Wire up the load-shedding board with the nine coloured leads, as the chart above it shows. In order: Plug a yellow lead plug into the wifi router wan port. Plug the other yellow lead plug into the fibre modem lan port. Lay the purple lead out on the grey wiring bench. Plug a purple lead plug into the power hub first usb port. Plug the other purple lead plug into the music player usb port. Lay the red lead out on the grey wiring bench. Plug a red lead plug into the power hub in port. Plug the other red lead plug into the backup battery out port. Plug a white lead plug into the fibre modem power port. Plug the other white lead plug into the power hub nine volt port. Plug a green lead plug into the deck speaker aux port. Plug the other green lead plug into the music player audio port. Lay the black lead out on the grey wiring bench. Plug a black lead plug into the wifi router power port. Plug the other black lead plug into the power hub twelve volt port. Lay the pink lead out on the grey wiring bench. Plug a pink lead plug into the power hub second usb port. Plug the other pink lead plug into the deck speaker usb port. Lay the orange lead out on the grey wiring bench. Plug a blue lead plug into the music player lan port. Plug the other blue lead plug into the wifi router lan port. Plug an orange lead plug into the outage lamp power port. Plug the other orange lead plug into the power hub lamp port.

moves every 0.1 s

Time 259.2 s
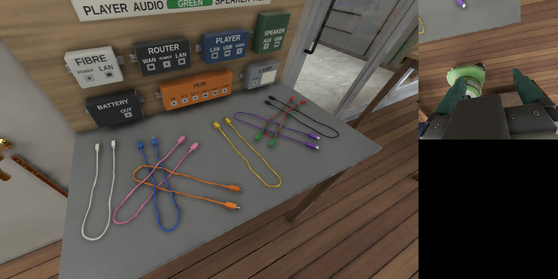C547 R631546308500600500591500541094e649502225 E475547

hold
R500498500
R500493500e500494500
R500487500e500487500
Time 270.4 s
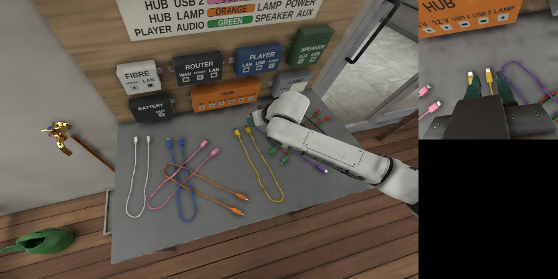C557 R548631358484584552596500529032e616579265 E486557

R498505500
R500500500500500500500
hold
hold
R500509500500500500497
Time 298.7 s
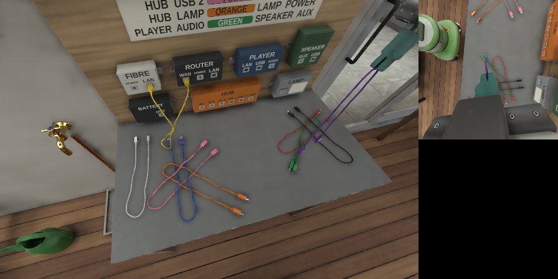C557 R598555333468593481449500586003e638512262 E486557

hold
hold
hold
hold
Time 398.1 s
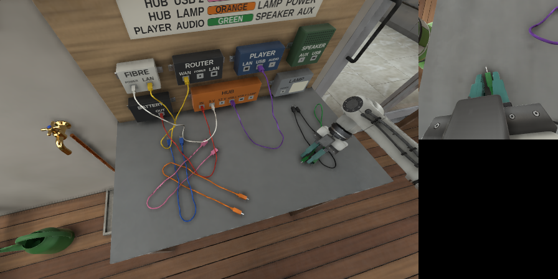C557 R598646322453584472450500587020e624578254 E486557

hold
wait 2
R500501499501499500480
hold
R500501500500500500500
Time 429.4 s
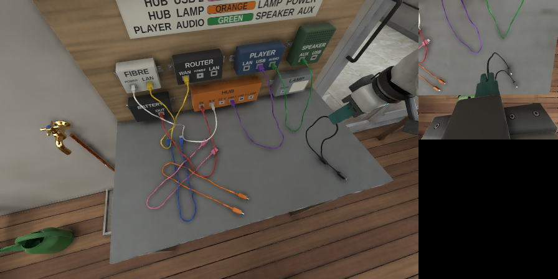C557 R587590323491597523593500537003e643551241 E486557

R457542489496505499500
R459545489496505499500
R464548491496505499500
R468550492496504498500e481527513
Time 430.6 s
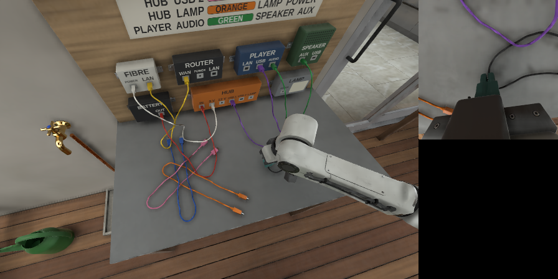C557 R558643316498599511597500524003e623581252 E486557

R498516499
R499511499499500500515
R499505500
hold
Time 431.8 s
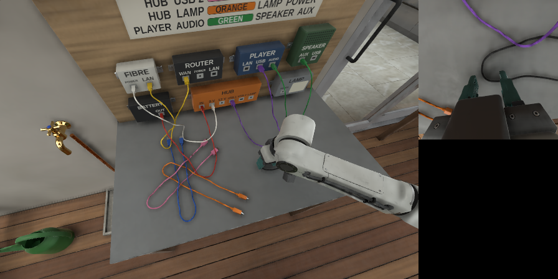C557 R557642316497599510597500524045e622581253 E486557

R501473500
R500469500
R500479499
hold
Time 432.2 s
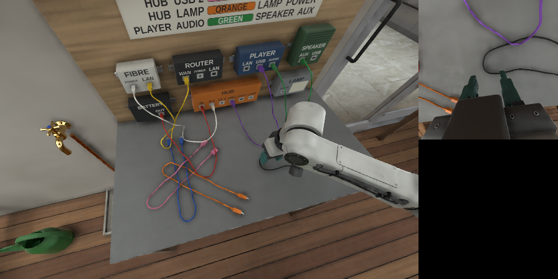C557 R557632315497599510597500524045e624578254 E486557

R500499500
hold
R500500500
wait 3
R500501500
hold
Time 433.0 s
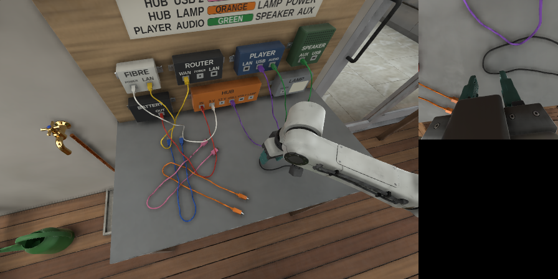C557 R557632315497599510597500524045e624578255 E486557

hold
hold
R511492506500500500483
R523485513501501500500
R531481517501504500500e514484497
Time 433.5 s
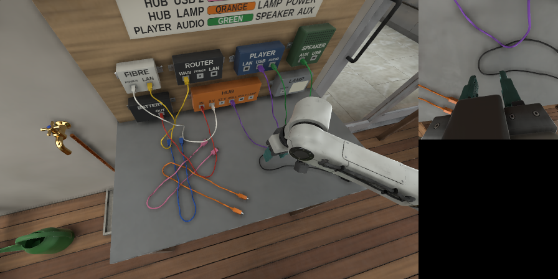C557 R562629318498599510597500524045e626576254 E486557

R531481517502507501500e513486495
R526484515504514501500e507496492
R519489511506521500500e502506489
R513493508507524500500e498511489
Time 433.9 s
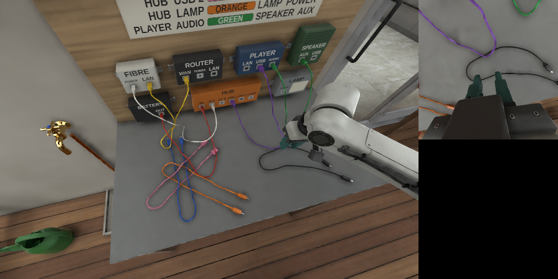C557 R572623324498599515600500509028e629573251 E486557

R512493507508525499500e496512491
R511494507508525499500e494512493
R511494507507524498500
R512495506507524497500
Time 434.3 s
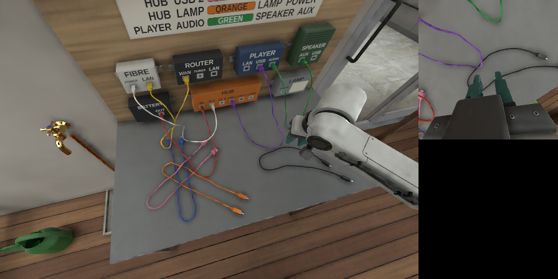C557 R577620327507597524596500473028e627578248 E486557

R511495506507524496500
R511495506507524496500
R511496506506524496500e489508508
R511496507505525495500e488507511
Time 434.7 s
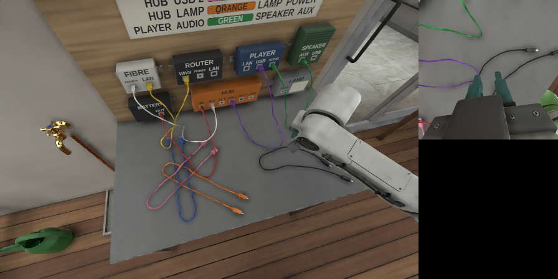C557 R582618330523593529578500438028e623583249 E486557

R511496507505525494500e487507513
R512497507505524494500e486506514
R513497507505524494500e487504515
R514499508504524493500e494493520
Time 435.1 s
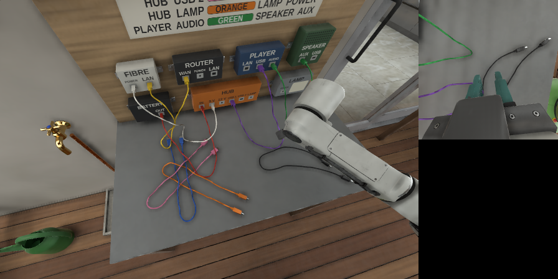C557 R588617333540589524551500414028e617585255 E486557

R514502508503523493500e504476526
R513508507502518494500e508473523
R510513505501513496500e504482515
R505510503501507499500e501493507
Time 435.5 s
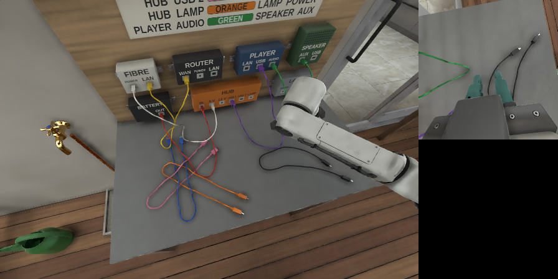C557 R593620336553584514526500403028e618577264 E486557

R502503501
R500500500500500500500
hold
hold
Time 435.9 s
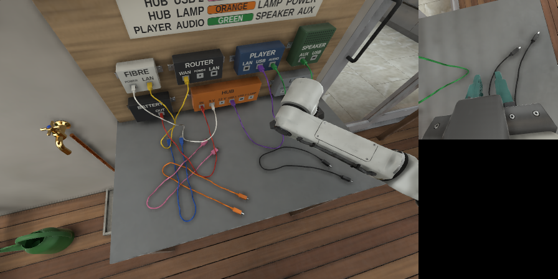C557 R593621336553584513524500403028e618576265 E486557

R513498491500500500507e516488491
R526498481e530476483
R534499476500503501500e534471480
R531501477500507501500e528472484
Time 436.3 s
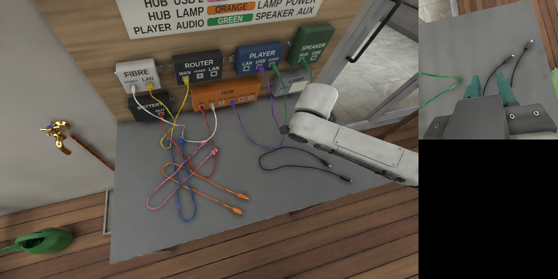C557 R602621330553584512523500403035e628569259 E486557

R524502483500513501500e518474494
R515502488499517502500e509477505
R511503492499519502500e503484508
R509503493500520502500e499496505
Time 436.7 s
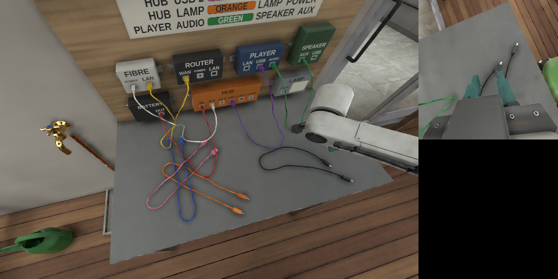C557 R610622324553585500501500400035e633559259 E486557

R509503494500520502500e498501502
R508504494500519502500e500495504
R508504494500519501500e500497503
R507505494500519501500e498505500
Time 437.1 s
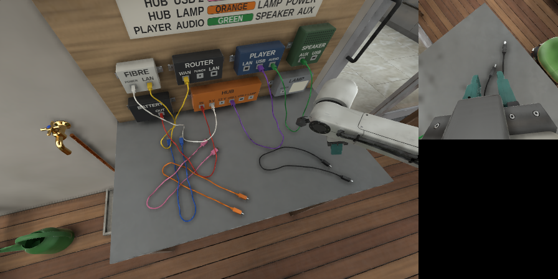C557 R613623321549586486472500404035e633558260 E486557

R507508494501519502500e496511498
R507510494501518501500
R506513496501515501500
R504516497500511501500
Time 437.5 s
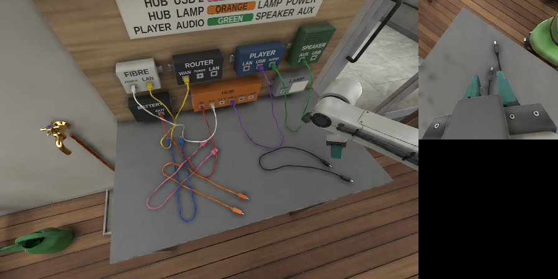C557 R616628319542587475449500414035e631563259 E486557

R503511498
hold
R500500500
R500500500500500500500
hold
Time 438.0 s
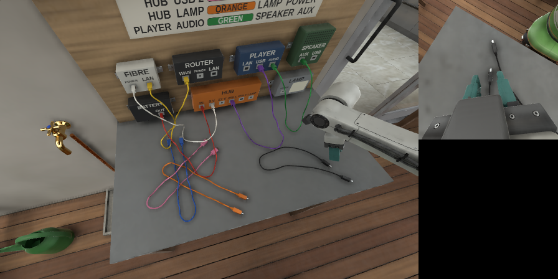C557 R617631319540587473445500417035e630565259 E486557

R500505500500501499500
R500514500499501498500
R500523500498502497500e491507508
R501527499497502496500
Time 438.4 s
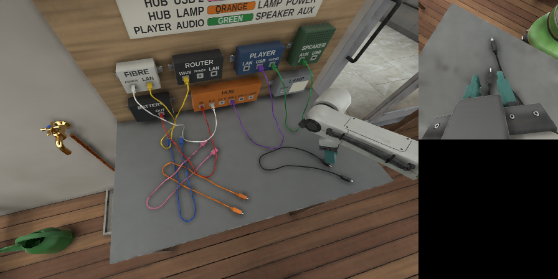C557 R617638319543585470443500418035e628567260 E486557

R501526499498502496500
R500522500499501498500
R500514500
R500506500
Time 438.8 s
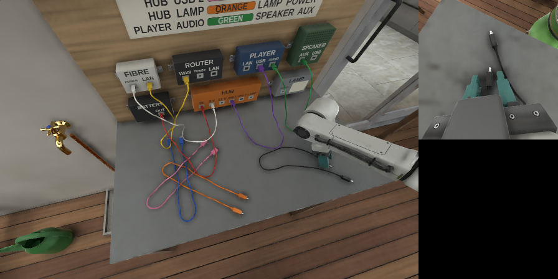C557 R617646319544584468442500419035e624571262 E486557

hold
hold
R500500500500500500465
hold
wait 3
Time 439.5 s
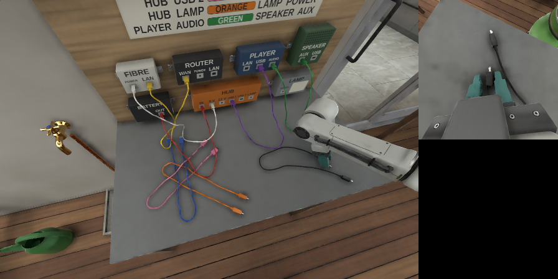C557 R617646319544584468442500419022e624571263 E486557

hold
hold
hold
hold
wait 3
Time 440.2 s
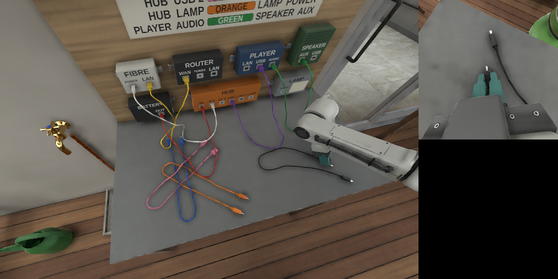C557 R617646319544584468442500419011e624571263 E486557

R497485500e504493501
R492469501500498500500e508487502
R483460503500492500500e508484504
R473460505500485500500e504484508
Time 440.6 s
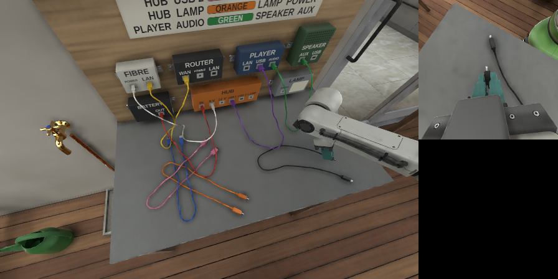C557 R612633320547584472448500414011e626567263 E486557

R465463507500480500500e502476516
R460467508500478500500e501461526
R457472508499476500500e496456531
R456475508499475500500e491455532
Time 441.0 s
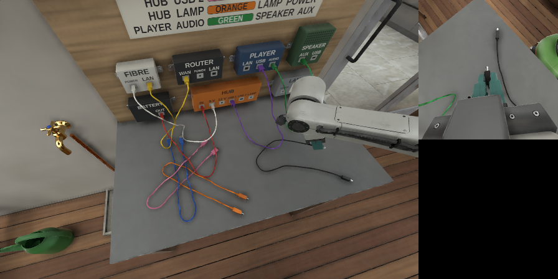C557 R595620323554584489480500402011e626553272 E486557

R457479507499475501500e487466528
R458482507500474501500e486478522
R458484507500474501500e484487519
R458485508500474500500e482489519
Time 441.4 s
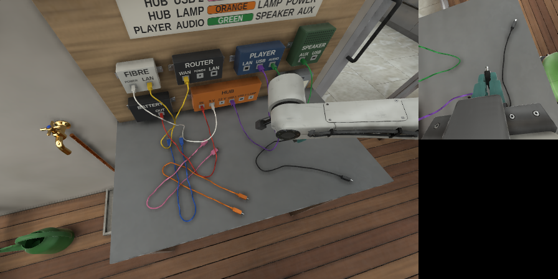C557 R577613326554584509517500401011e621542283 E486557

R459486508500474500500e483490517
R460487508500474500500e484488516
R461489508500475500500e484488515
R461489508500475500500e484488514
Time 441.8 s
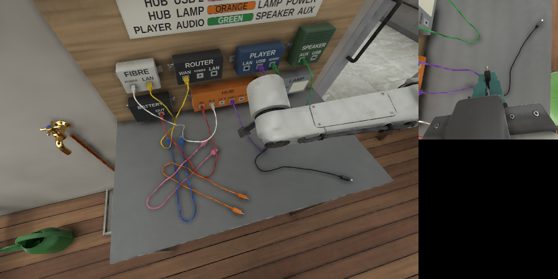C557 R560608330547584528552500415011e613537290 E486557

R460489508500474501500e486487512
R460489509500474501500
R461490510500474500500
R460490512500474500500e486487510
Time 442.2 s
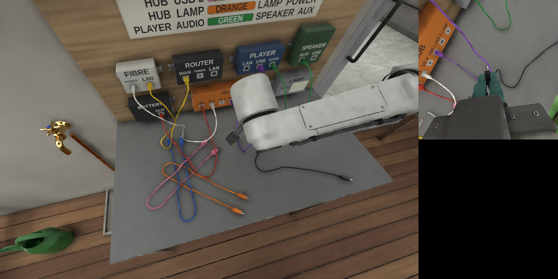C557 R543603334533584543580500440011e607533295 E486557

R460489513500474500500e486490509
R460489515500474501500e488495507
R459489518500474501500
R458489521500474501500
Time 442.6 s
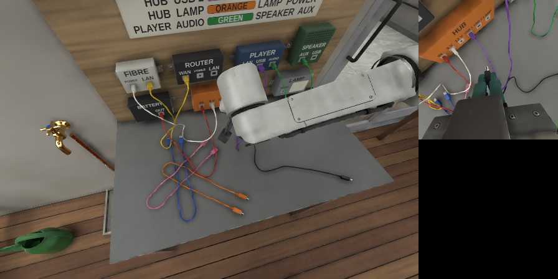C557 R526599341514584552597500474011e601529299 E486557

R457489524500474500500
R458490528500475500500e482489509
R460490533500476501500e483488508
R462491538500478501500e481491508
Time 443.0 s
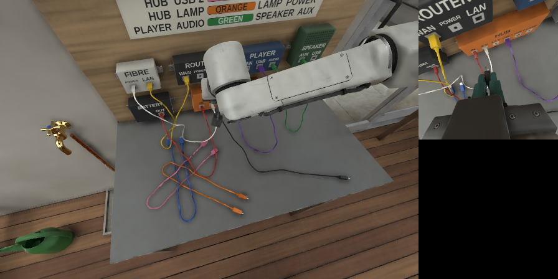C557 R509595354495584554600499510011e593525302 E486557

R469493540500483501500e481496508
R475495540501489501500e480498508
R484497534501494501500
R490499527
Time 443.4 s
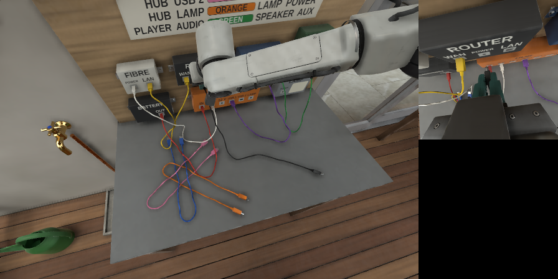C557 R499594369487584553597500525011e585524305 E486557

R496499515
hold
hold
hold
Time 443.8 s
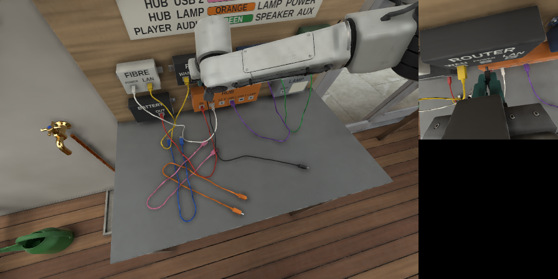C557 R499594371487584553597500525011e583525306 E486557

R500500500
hold
hold
R500500503
R499500506502500500500
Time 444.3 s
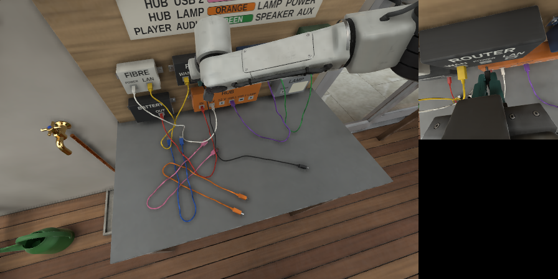C557 R499594372487584553597500524011e582525306 E486557

R498499507
R498499507502500501500
R498499507
R498500507
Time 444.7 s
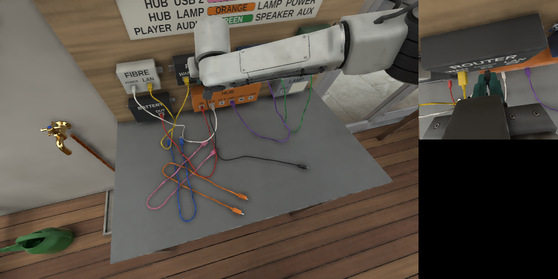C557 R498594374486583555597500524011e581526306 E486557

R498500508
R498500509
R498500511501500500500e494498502
R498500511
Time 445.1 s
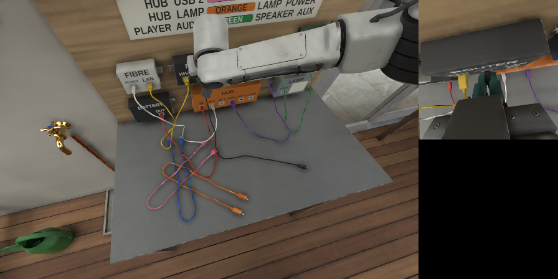C557 R497593376487583554597500524011e580525307 E486557

R498500511
hold
hold
R499500505
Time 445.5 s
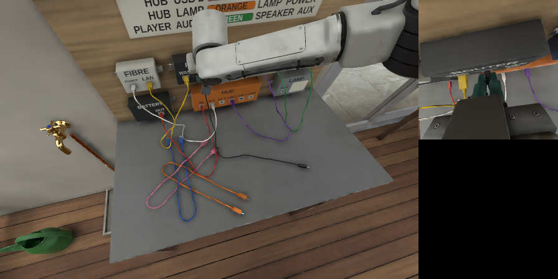C557 R497593376487584553597500524011e579524307 E486557

R500500500
R500500499
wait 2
R500500500500500500515
hold
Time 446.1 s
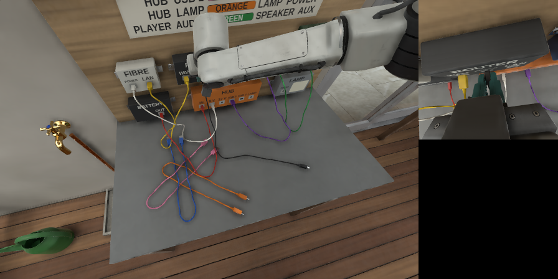C557 R497593376487583555597500524011e580525307 E486557

hold
hold
hold
hold
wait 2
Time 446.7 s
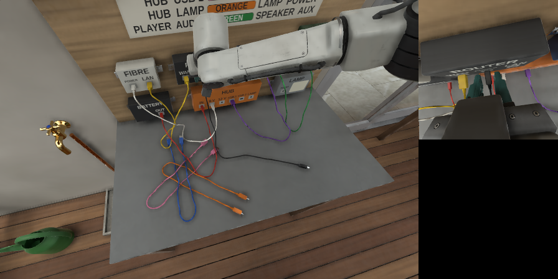C557 R497593376487582555597500524026e580525307 E486557

R503488489
R506477478500500500503e514481496
R510474466500503500500e518477494
R511480457500506500500e520482493
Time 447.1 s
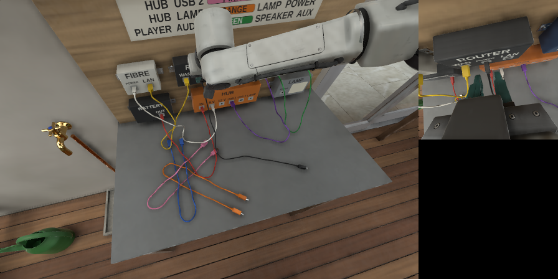C557 R500587368487582555597500523026e585520305 E486557

R517492452499513500500e516494494
R524498454499519500500e514497495
R533509460499523500500e511504496
R540514468500526499500e514509496
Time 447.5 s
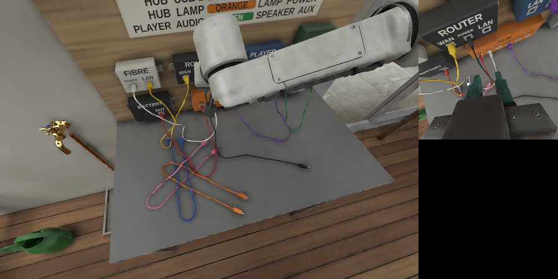C557 R509585349500583556600501499029e592518303 E486557

R543516474500527499500e512513496
R543518477499527500500e513513495
R542515480499527500500
R541517482499527499500
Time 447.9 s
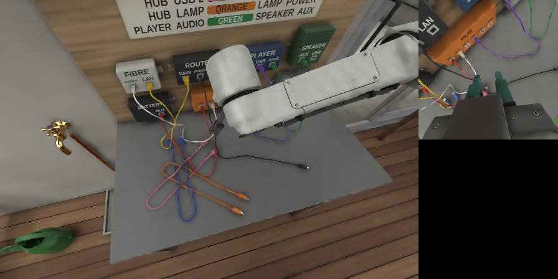C557 R527592339521583552592501461029e597523300 E486557

R539516484500527499500
R539515485500527500500e513515493
R539515485499527500500e514513492
R539515486499526500500e514514491
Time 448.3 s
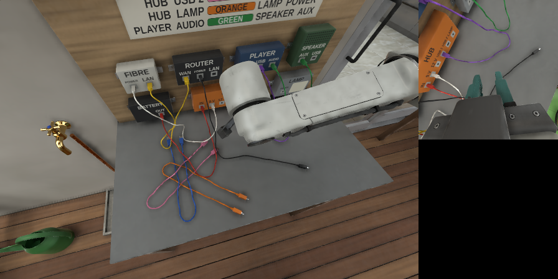C557 R543599332539583539571500429029e603530297 E486557

R539516486500526500500e516510490
R540516486500526500500e513498492
R540516487500527500500e516498490
R540517487499527500500e518508487
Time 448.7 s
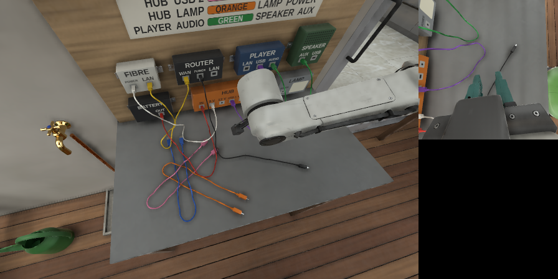C557 R558604327550583524544500410029e610531293 E486557

R541520486499526500500e521516483
R542522485500526500500e523517480
R543524485500526500500e525520476
R543526485500524500500e525539468
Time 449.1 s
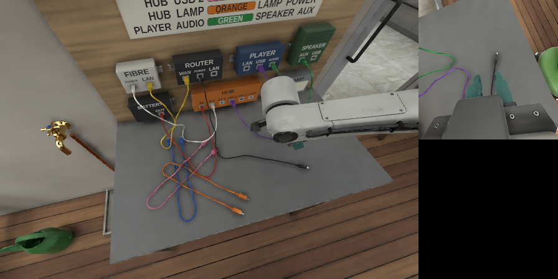C557 R578615321555584501501500400029e619539285 E486557

R539529487500521500500e521551463
R533531489500518500500e514548466
R523529492500513500500e506531478
R513525495500507500500e501520488
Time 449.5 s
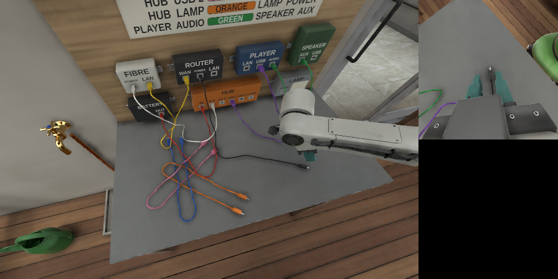C557 R592627316552584486475499403029e625557272 E486557

R505514498
R501505499500501500500
hold
hold
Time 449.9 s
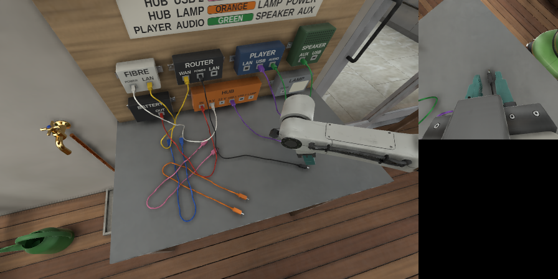C557 R593631315552584484472500404029e625559270 E486557

hold
hold
hold
R500499500
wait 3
R500510500500500500497
R500520500
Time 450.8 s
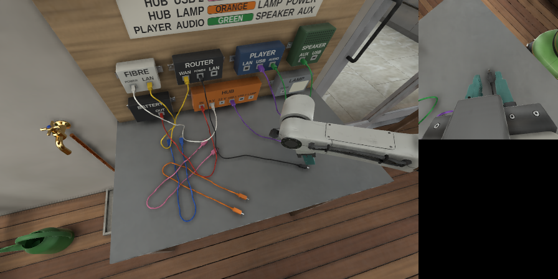C557 R593632315552584485472500404029e625560270 E486557

R500527500
R500527500
R501524500e494508501
R501518500
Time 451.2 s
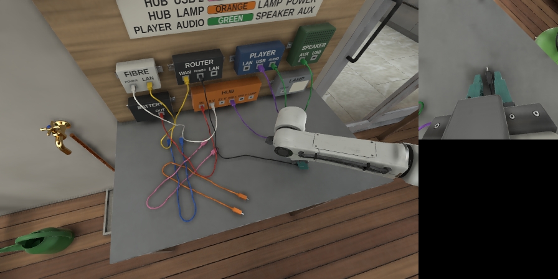C557 R593643315552584484472499404026e622565270 E486557

R500510500
hold
hold
R500499500501500500474
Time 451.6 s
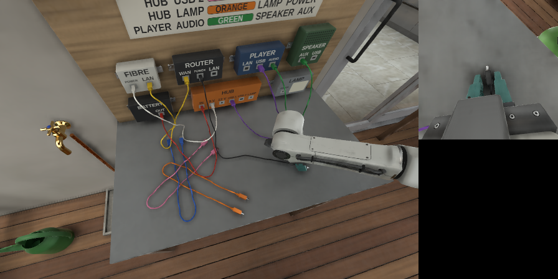C557 R593646315552584484472499404026e621566270 E486557

hold
hold
hold
hold
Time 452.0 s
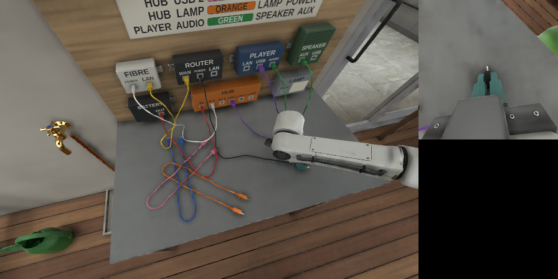C557 R593646315552584485472500404012e622566270 E486557

hold
hold
hold
R498484501500499500500
R494469503500497500500
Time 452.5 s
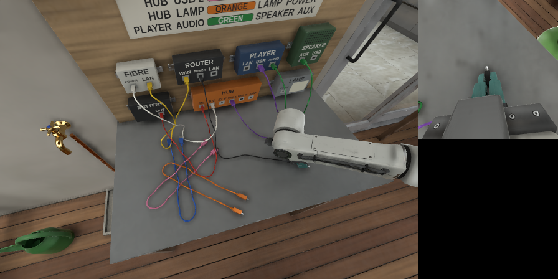C557 R593643315552584485473500404011e622565270 E486557

R485460507499489500500e503479511
R477461510499480499500e498475518
R470467514500474499500e493476521
R467477515500473500500e489481521
